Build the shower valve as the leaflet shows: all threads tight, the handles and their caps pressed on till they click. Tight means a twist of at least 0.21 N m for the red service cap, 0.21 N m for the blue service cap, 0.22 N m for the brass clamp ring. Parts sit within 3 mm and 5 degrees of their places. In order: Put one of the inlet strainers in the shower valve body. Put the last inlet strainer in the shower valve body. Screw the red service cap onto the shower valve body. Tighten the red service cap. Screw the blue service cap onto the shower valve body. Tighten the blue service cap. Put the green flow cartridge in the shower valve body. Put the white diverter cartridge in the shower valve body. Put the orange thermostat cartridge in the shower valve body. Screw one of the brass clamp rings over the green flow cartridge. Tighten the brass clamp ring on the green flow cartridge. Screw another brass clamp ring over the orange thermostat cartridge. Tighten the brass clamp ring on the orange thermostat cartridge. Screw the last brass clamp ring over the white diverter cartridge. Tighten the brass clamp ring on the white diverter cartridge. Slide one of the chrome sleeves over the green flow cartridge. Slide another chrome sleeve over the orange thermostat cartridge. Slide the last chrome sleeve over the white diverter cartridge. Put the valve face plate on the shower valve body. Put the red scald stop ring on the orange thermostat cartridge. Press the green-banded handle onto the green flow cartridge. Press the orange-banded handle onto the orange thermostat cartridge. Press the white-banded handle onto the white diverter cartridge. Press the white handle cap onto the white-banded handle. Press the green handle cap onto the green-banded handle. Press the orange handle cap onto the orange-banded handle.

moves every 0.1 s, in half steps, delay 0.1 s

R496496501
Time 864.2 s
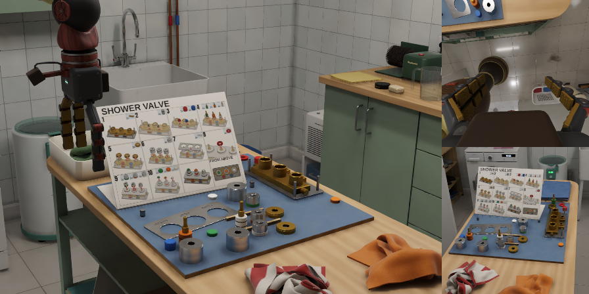C519 R439602526500600500549501413132e360472562

B502500500
B506500499
B512500498
B519500498
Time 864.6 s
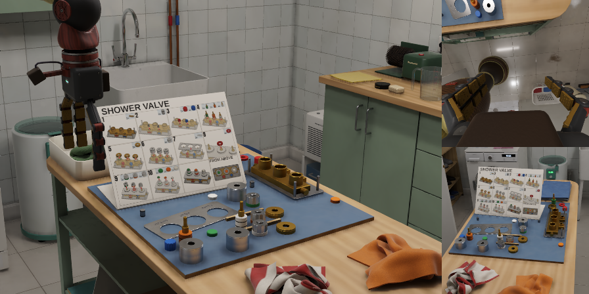C519 R440601526500600501549501413132e361472562

B525500497
B530500496
R499498503 B535500496
B539500496
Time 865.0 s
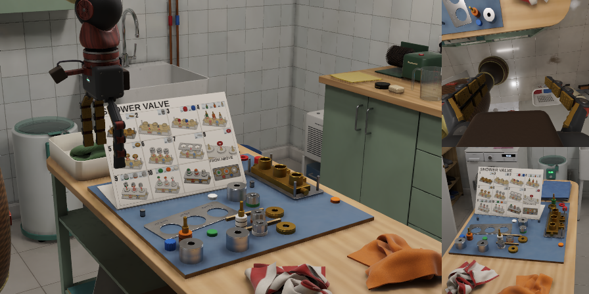C519 R449601531500600501548501412132e369472566

B541500495
B543500494
B544500494
B543500495
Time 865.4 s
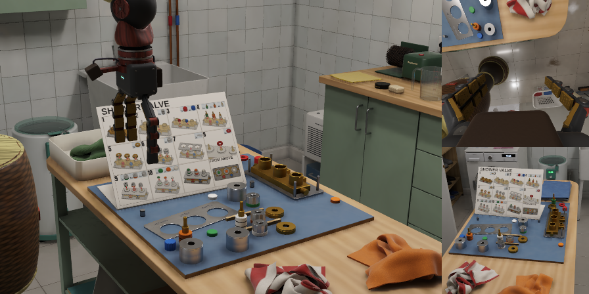C519 R464602537499600501547501412132e384472574

B542500495
B540500495
B536500496
B531500496
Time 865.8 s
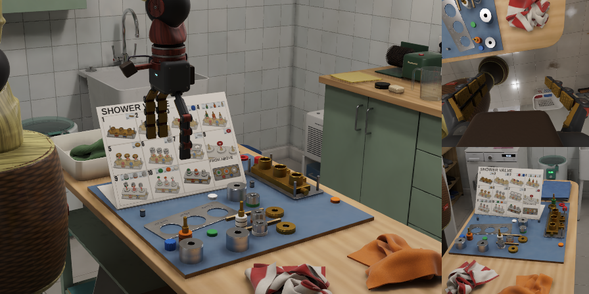C519 R478602543499600500545501411132e399472581

B527500497
B521500497
B515500498
B509500499
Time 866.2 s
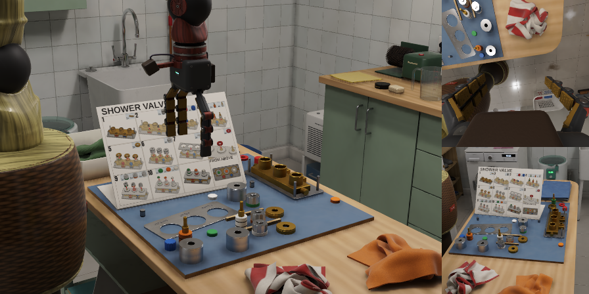C519 R487602547499600500545501411132e409472586

hold
hold
hold
hold
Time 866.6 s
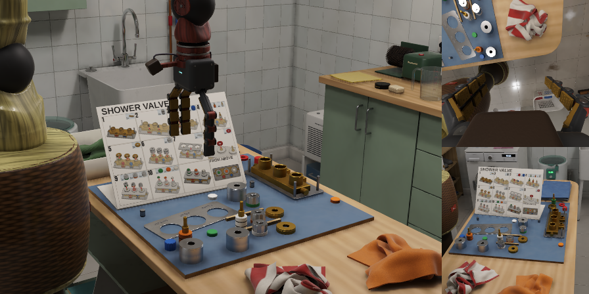C519 R488601547500600501545501410132e411472587

hold
R499498503
R497504502e503510498
R496518501e503524498
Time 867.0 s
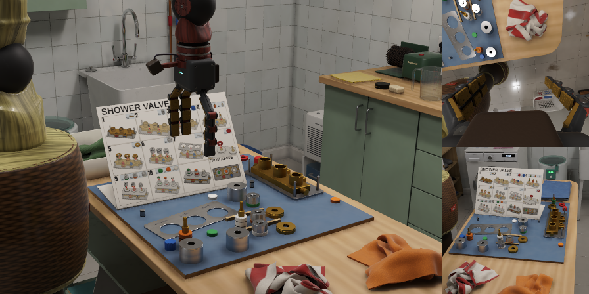C519 R488602548499600500545501410132e411472587

R494536499e505540497
R496548501e508548497
R497552502e509550496
R498546501e506546498
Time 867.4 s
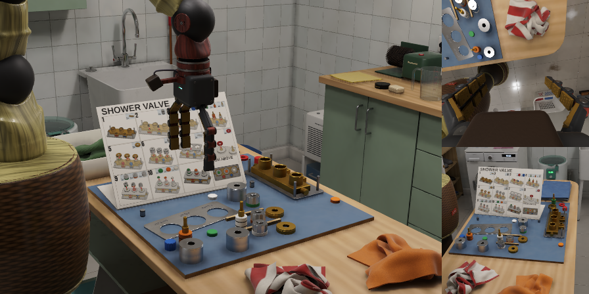C519 R488611547499600501545501410132e412479587

R498540501e504544499
R496536501e502544499
R496530501e500542500
R496518501e498532501
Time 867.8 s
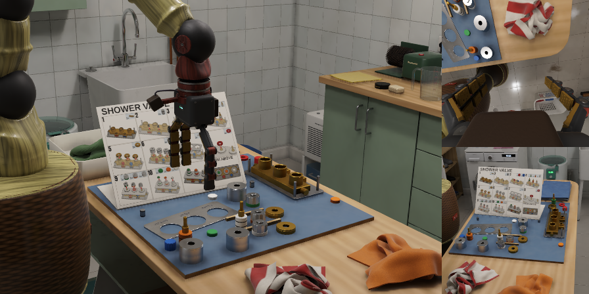C519 R488620547499600501545501410132e412489587

hold
hold
R498496501
hold
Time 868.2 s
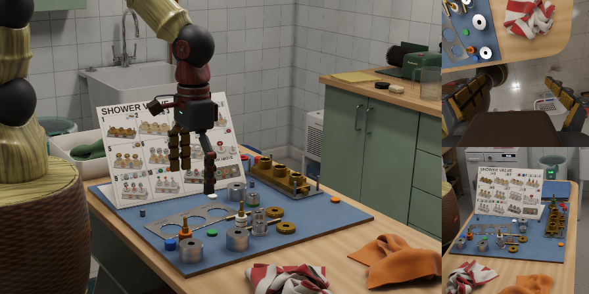C519 R488621547500600500545501410132e411492587

hold
R489498520500500500460
R479496541500500500460
R469496568500500500460
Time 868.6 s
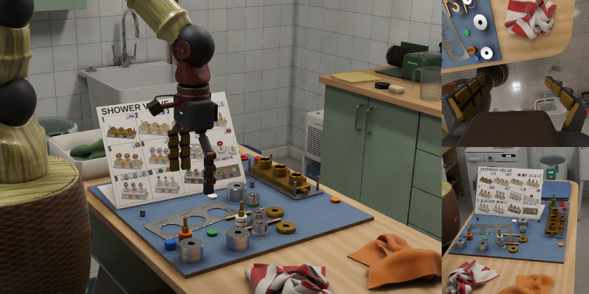C519 R487622550499600501545501410132e411492588

R463496584
R458498594500498500460
R458498597502498499460
R456500598502498499460
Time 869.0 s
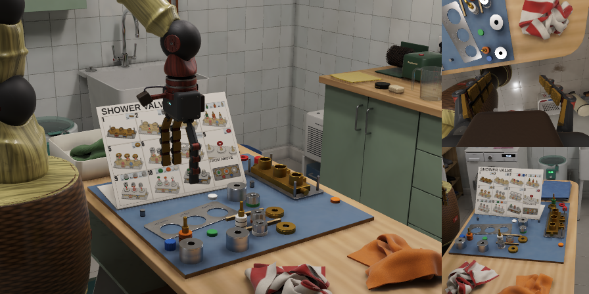C519 R480622567500600499545500411108e402489596

R456500598503500501460
R457502600503500501460
R457506600503498501460
R455510601503498501460
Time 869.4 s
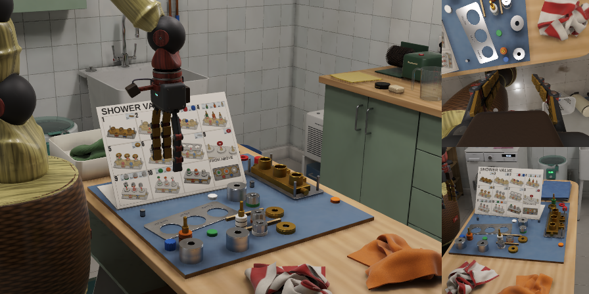C519 R471622588500600499545499411076e392487603

R457514600503500501460
R458520597503500501466
R458524597503498501500
R461530595
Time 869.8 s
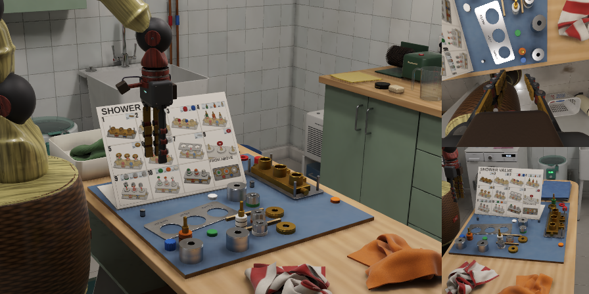C519 R462626609500600499546499411040e385486606

R461536592
R461546588
R463554584
R467566576
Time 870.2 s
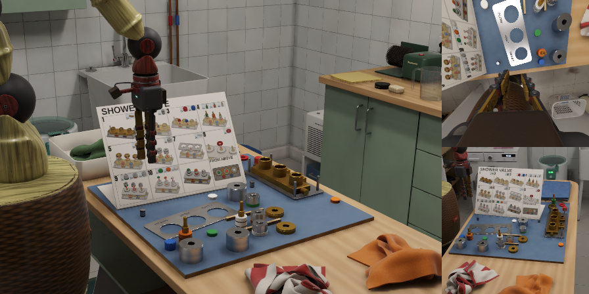C519 R454635628500600498546498411029e386487609

R472576568
R477586555504498499500
R481592542
R486594529
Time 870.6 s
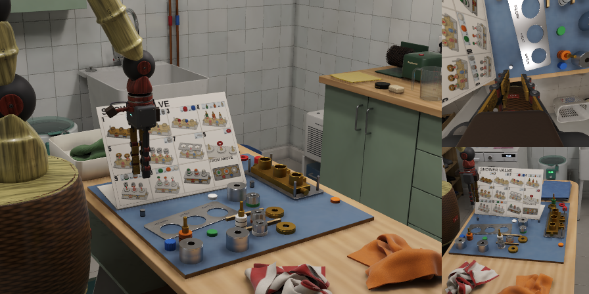C519 R448652641500600499547499412029e398492617

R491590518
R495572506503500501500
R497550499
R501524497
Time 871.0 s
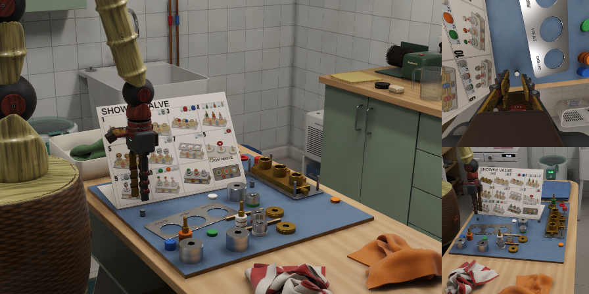C519 R447669645500600499547499412029e413501627

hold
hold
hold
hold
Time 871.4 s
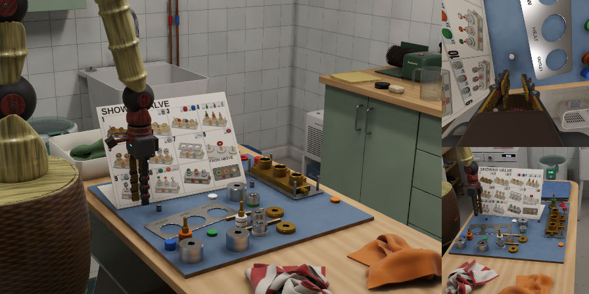C519 R447671645500600500547500412029e416503628

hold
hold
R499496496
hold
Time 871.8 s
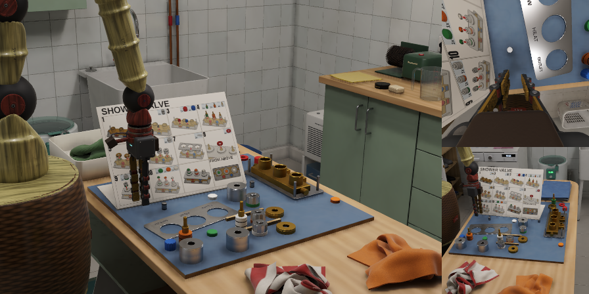C519 R447671645500600500547500412029e416503628

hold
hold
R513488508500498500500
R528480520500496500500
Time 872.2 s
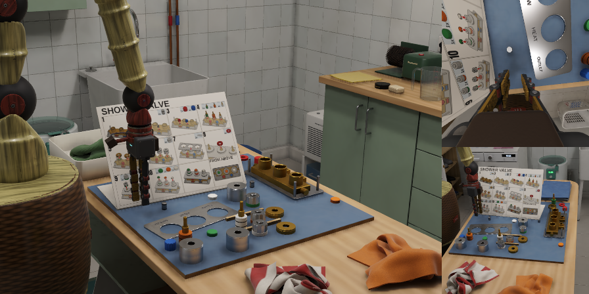C519 R447671645500600500547500412029e416503628

R547482536500496500500
R558494545500496500500
R550508538
R534514525502498499500
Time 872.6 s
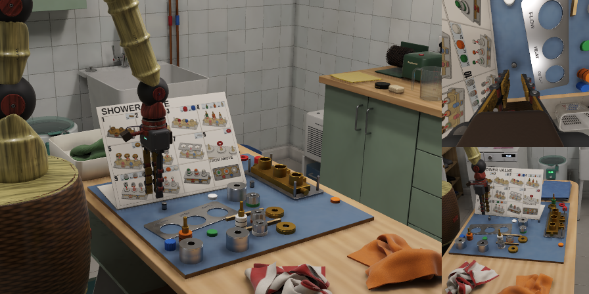C519 R457669653500600499550500413029e419504631

R515508511
hold
R498496497
hold
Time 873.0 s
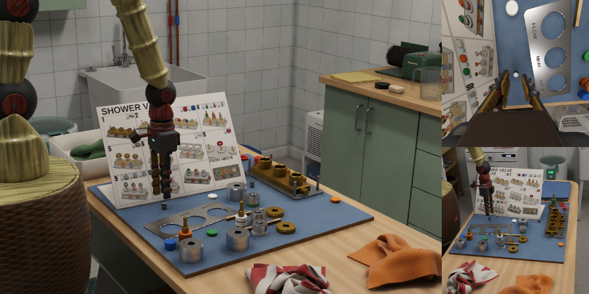C519 R460671656500600500550500414029e422506633

R501502497
R501520497
R499536496
R498534497
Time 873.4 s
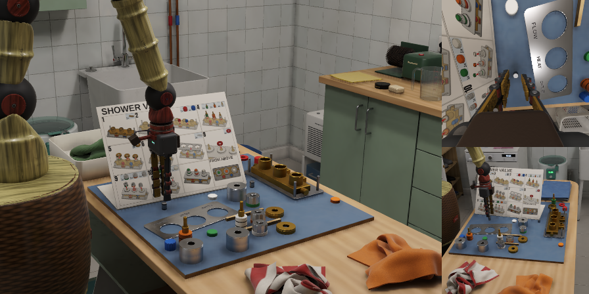C519 R460674656500600500550500413029e424507634

R501518497500500500500
hold
R498498497
R498496497500500500471
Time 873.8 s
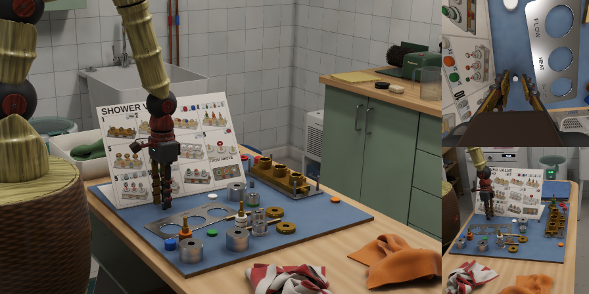C519 R461678655500600500550500413029e427511636

hold
hold
hold
hold
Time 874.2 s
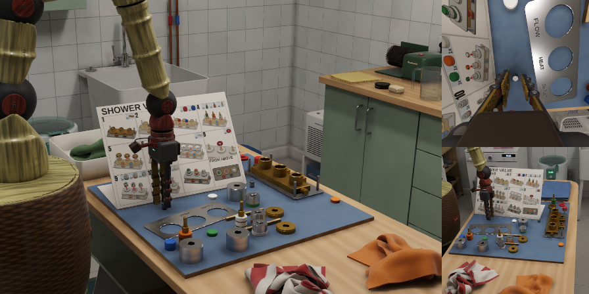C519 R461678655500600500550500413026e427511636

hold
hold
hold
hold
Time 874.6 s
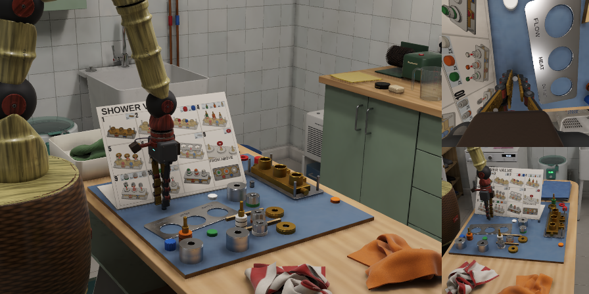C519 R460678655500600500550500413012e427511636

hold
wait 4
R498496497
hold
hold
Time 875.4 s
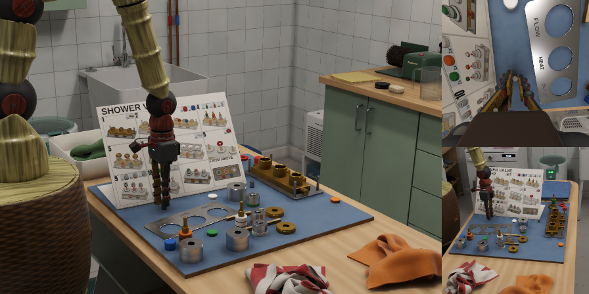C519 R460678655500600500550500413012e427511636

hold
R499476498
R503452501
R518430512
R536424524500498500500
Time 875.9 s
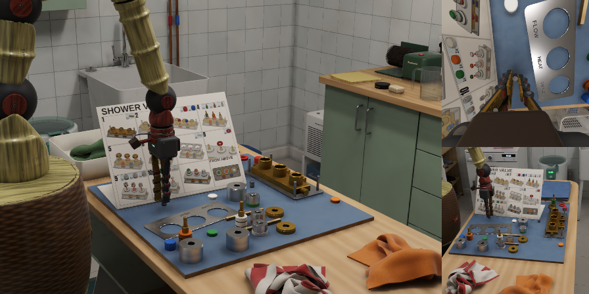C519 R461674656500600500550500413012e424508634

R559430540
R577446552
R587462559
R589474563500498500500
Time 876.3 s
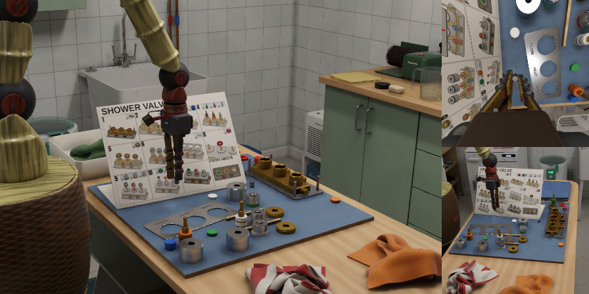C519 R472660664500600500551500414012e421503634

R589480563
R588484561502498499500
R588488561
R588492561
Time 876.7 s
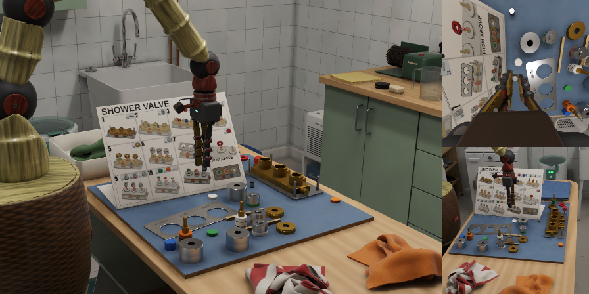C519 R491656678499600499552500415012e430509640

R589496563502498496500
R589496563
R589498563502498499500
R589498563
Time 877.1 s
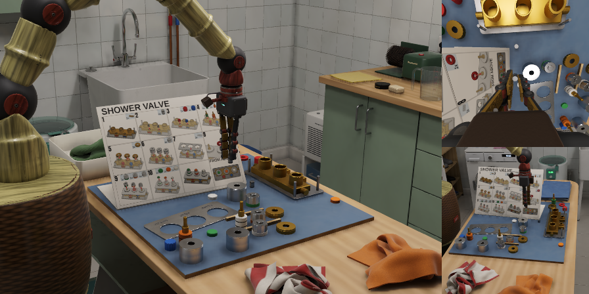C519 R510656692500600499553500415012e441519648

R591500561
R591502561502498496500
R588506561
R585510560
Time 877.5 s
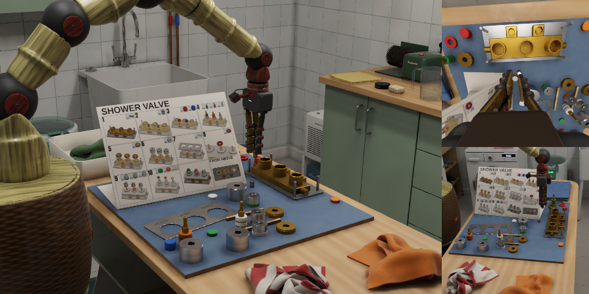C519 R529656705499600499554500416012e452533656

R579518555
R572526548502498499500
R549532532
R526536516
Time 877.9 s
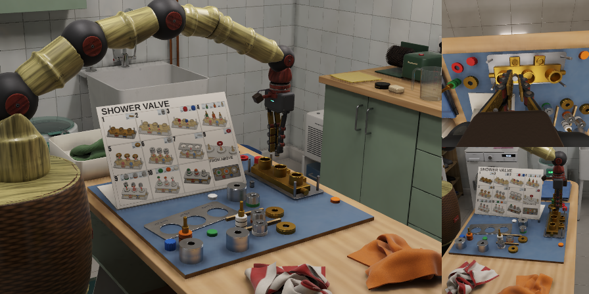C519 R546661718499600499555500416012e463555663

R508522504
R499504498
hold
hold
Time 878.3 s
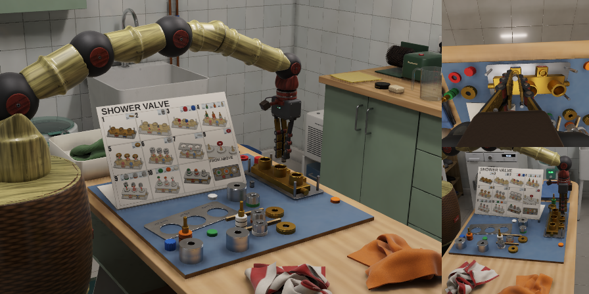C519 R550666721500600500555500416012e465564665

hold
hold
R498498497
R497502495
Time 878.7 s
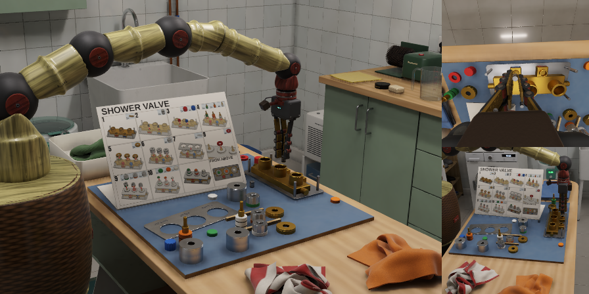C519 R550666721500600500555500416012e465564665

R497506495
R498508494
R498506494
R498506494
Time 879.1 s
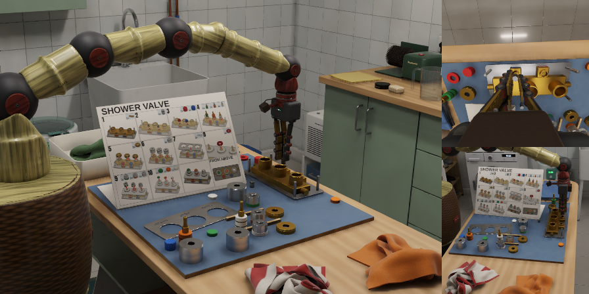C519 R550668720500600500555500416012e466565665

R497504495
R498504497
R498504497
R498508497
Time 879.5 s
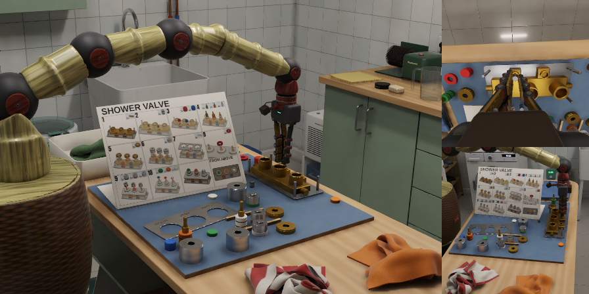C519 R550670720500600500555500416012e466566665

R498510497
R498508497
R498506497
R498496497
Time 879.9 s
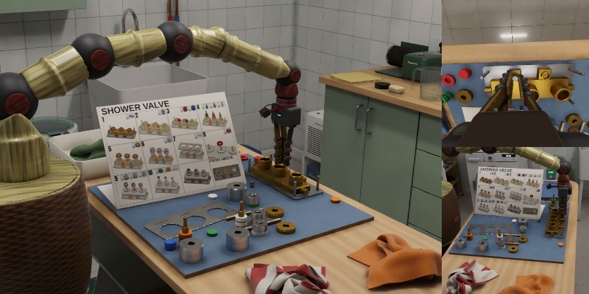C519 R550672720500600500555500416012e466568665

hold
hold
hold
hold
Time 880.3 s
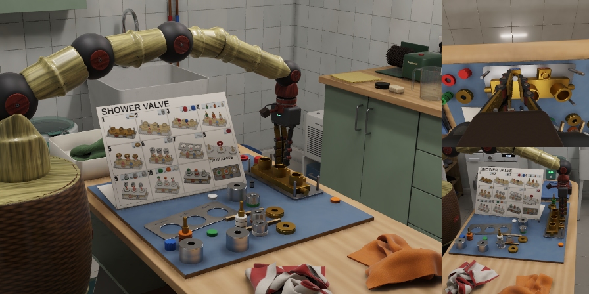C519 R550672720500600500555500416012e466568665

hold
R498496497500500500510
hold
hold
hold
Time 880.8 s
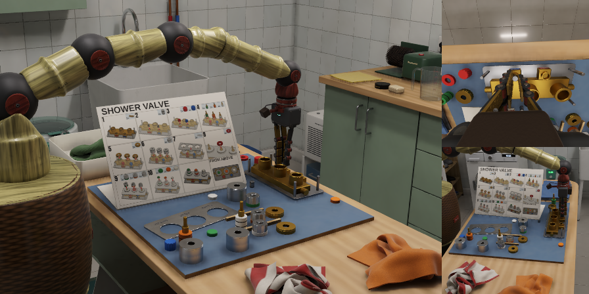C519 R550672720499600499555500416012e466568665

hold
hold
hold
hold
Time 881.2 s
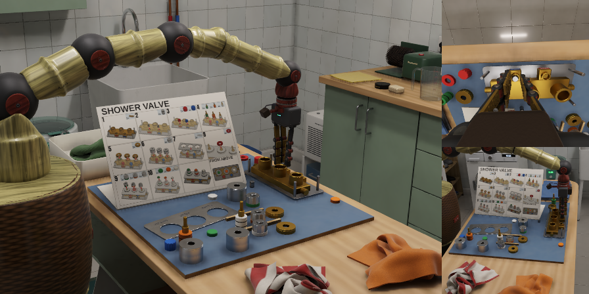C519 R550672720499600500555500416022e466568665

R497484495502504499500
R497466495502514499500
R485448486502536499507
R465442471500566500500
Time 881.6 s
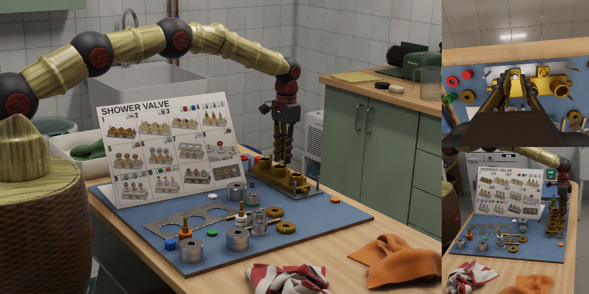C519 R550668720500600500549500413022e466565665

R447450454500588500500
R434466443500596500500
R429488439501598502500
R429500439501598502500
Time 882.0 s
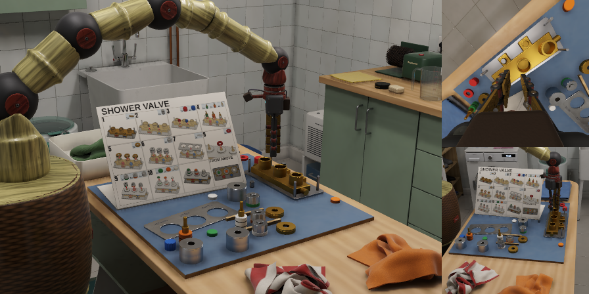C519 R539660711501600500488500401028e459545660

R434518443499596503500
R442534450499594503500
R457546462499580503500
R476546480500556500500
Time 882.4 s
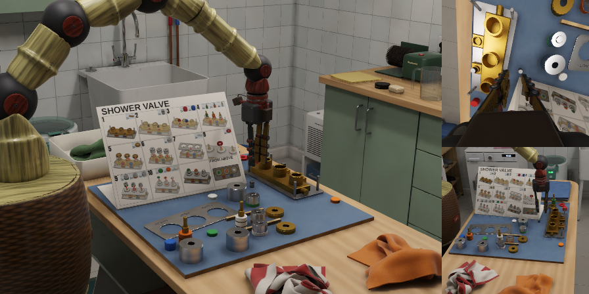C519 R526665700500600500427500431029e452534654

R493532493500532500500
R496514498
hold
hold
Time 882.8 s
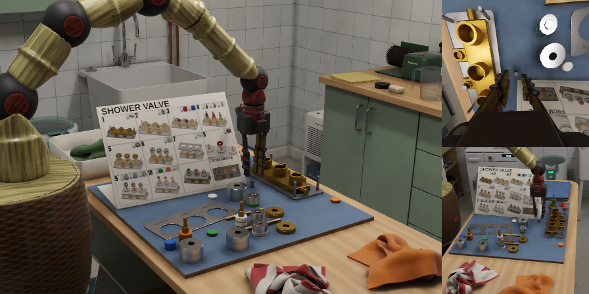C519 R524672699500600500415500447029e453536654

hold
hold
R499510496
R498522494
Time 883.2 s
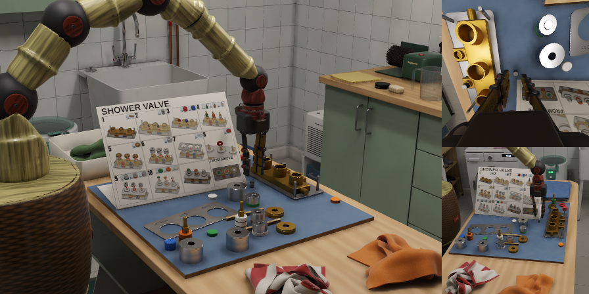C519 R524671698500600500415500447029e453536654

R497528495
R499524498
R499518498
R498512497
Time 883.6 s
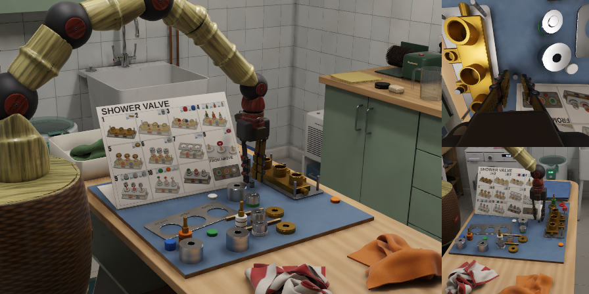C519 R524677698500600500415500447029e454539655

hold
hold
hold
R499498498500500500471
hold
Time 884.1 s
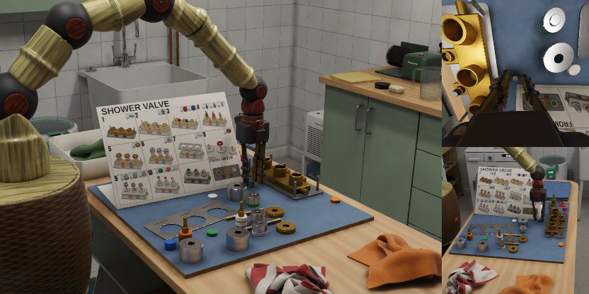C519 R524679698500600500415500447029e455540655

hold
hold
hold
hold
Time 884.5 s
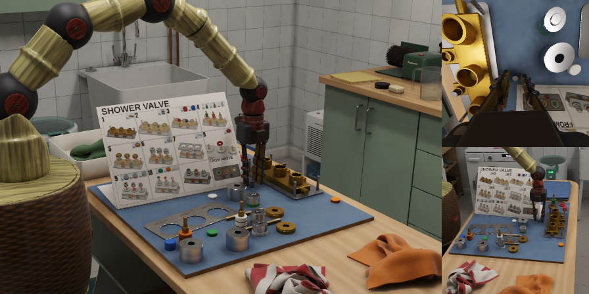C519 R524679698500600500415500447027e455540656

hold
hold
hold
hold
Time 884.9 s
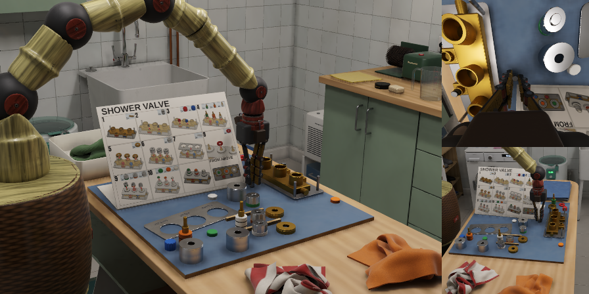C519 R524679698500600500415500447013e455540656

hold
hold
R499474496
R502448496500502500500
